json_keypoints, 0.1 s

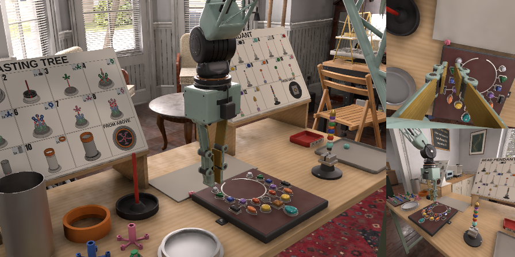R 702 -191 84, 0 0 -100, 3 -100 0, 18. Base. Camera 7 457 559, 72 -60 -34, -65 -76 -2
{"arm": {"points": [702.4, -190.9, 203.7, 701.6, -172.4, 83.6, 702.8, -210.4, 83.8]}, "base": [0.0, 0.0, 0.000]}

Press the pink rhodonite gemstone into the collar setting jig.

{"arm": {"points": [751.8, -176.2, 199.4, 748.9, -154.1, 79.4, 753.9, -197.8, 79.3]}, "base": [0.0, 0.1, 0.000]}
